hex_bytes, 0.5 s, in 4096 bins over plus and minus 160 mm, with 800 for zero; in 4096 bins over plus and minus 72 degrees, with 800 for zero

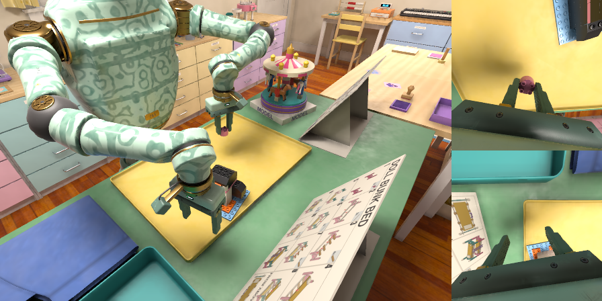R -65 480 347, 0 100 2, -86 -1 50, 74. L -14 468 714, -1 100 1, -88 -1 -48, 30. Base. Camera 598, -1 62 78, 100 1 0

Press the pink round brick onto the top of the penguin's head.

81C80B82280080080054AE09B186A480680EC54FFF800800800
